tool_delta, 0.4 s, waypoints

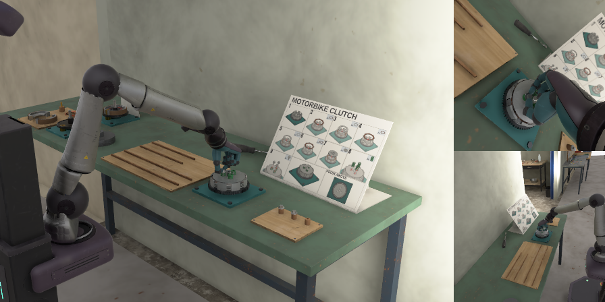R -10 726 1697, 0 100 -1, 53 1 84, 3, tips 16 34 106, 18 59 107, 6 45 63, -10 43 56, -22 41 51. Base. Camera 787, 0 36 93, 100 0 0

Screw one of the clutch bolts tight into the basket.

R501503499499499382500t500499500i499501501m500500501r500499500l500500500 B500500500
